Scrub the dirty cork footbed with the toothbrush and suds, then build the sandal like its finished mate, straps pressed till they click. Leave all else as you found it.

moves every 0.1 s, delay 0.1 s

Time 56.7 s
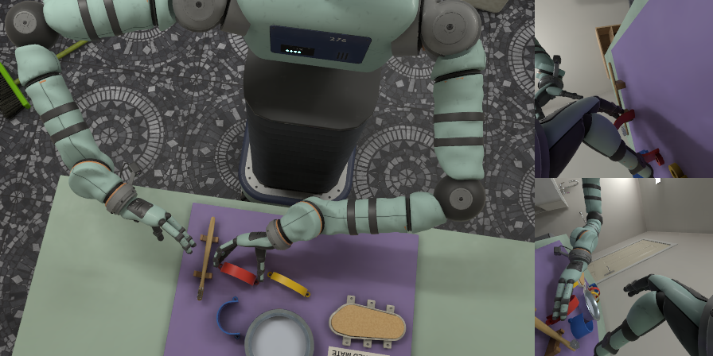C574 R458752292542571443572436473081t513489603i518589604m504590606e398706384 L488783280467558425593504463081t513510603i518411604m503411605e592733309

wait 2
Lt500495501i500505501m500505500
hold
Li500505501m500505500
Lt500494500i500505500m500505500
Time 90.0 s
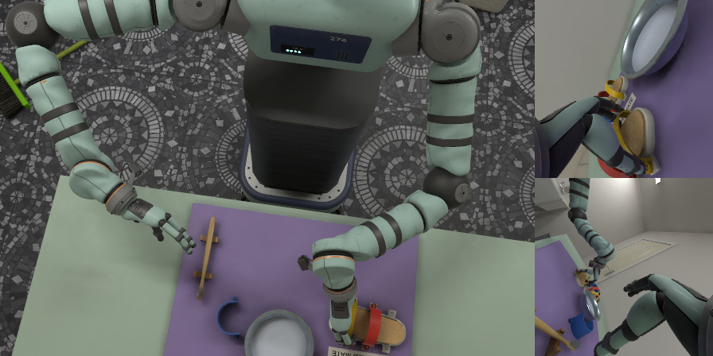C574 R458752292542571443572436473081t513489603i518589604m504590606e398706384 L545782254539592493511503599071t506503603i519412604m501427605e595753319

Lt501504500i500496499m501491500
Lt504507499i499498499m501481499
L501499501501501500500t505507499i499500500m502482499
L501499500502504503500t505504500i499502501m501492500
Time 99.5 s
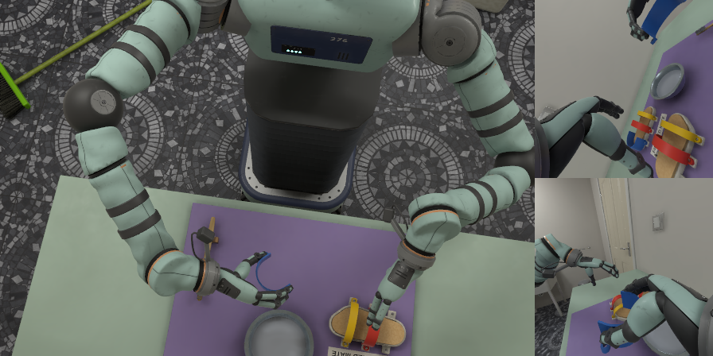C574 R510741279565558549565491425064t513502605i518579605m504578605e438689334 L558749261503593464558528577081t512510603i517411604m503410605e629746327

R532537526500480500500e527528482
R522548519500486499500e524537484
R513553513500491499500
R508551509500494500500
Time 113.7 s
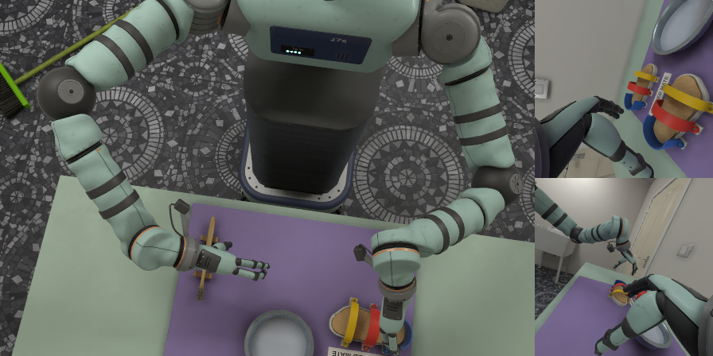C574 R492755284551584519577465446081t513492604i518587605m504587605e421694345 L568755254541590487527501596081t513511603i518411604m503411605e617740318

L527477517
L521483513
L513488509
L506494505
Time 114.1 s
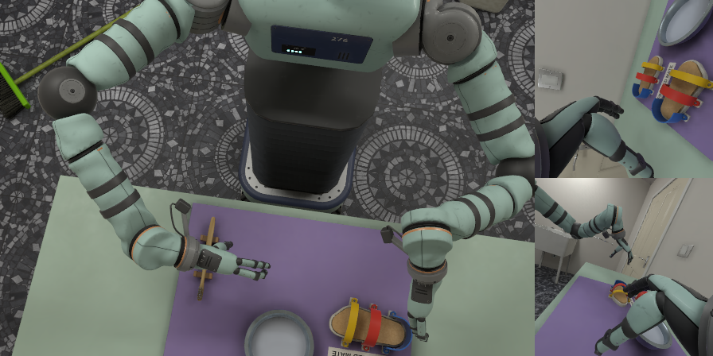C574 R492755285551584519577466446081t513492604i518587605m504587605e422694345 L577748259541590487527501596081t513511603i518411604m503411605e626736321

L502497503
hold
hold
L500499501
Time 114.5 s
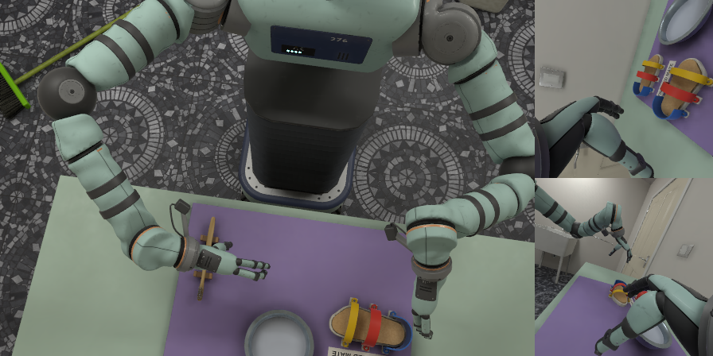C574 R492755284551584519577466446081t513492604i518587605m504587605e422694345 L578747260541590488527501596081t513511603i518411604m503411605e626736321

hold
hold
hold
hold
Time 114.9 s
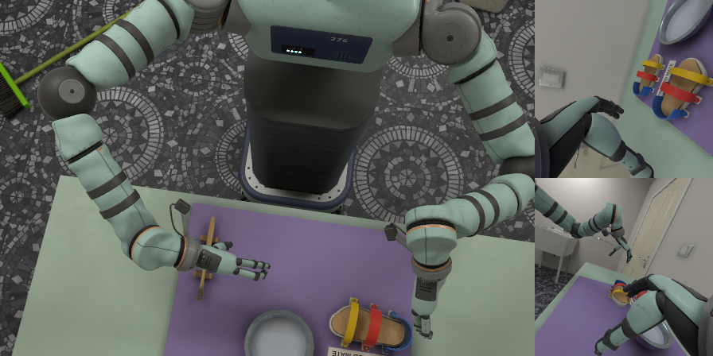C574 R492755284551584519577466446081t513492604i518587605m504587605e422694345 L578748260541590488527501596081t513511603i518411604m503411605e626736321

hold
hold
hold
hold
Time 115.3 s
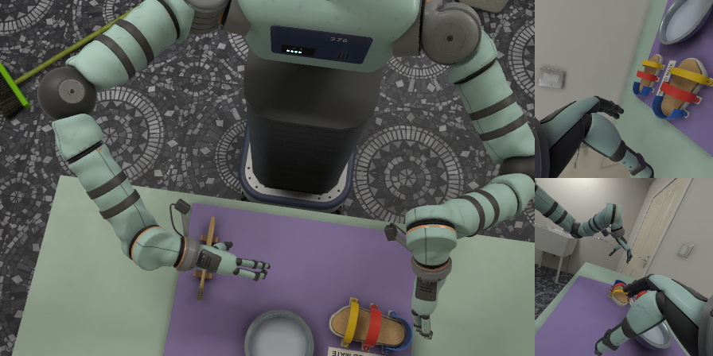C574 R492755284551584519577466446081t513492604i518587605m504587605e422694345 L578748260541590488527501596081t513511603i518411604m503411605e626736321

done
